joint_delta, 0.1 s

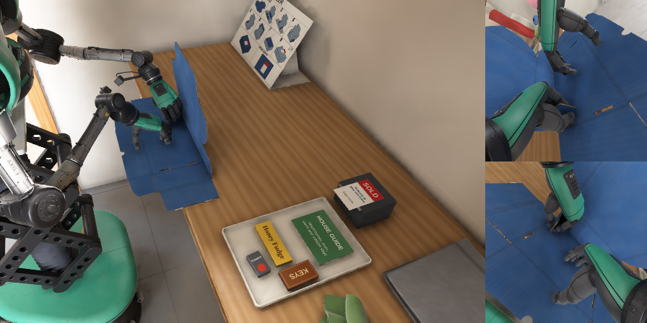R joints 8 16 -45 117 -7 -79 37, 377 -10 784, -3 -1 -100, 98 20 -3, 75, tips 15 2 125, 21 88 126, 4 97 126, -12 91 122, -27 92 108. L joints 25 33 -37 98 60 -60 -55, 466 90 778, 22 1 -97, -15 99 -2, 0, tips 18 -38 123, 19 -50 125, 4 -49 124, -12 -48 121, -27 -48 109. Torso joints 278. Base. Camera 253 -933 1573, 32 65 -69, 91 -40 5

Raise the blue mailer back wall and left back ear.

R441577500593473571505494t500505500i500498500m500496500r500499500l500499500 L498492492470499508482500t499480492i500510496m500504498r500500500l501500500 B500500500
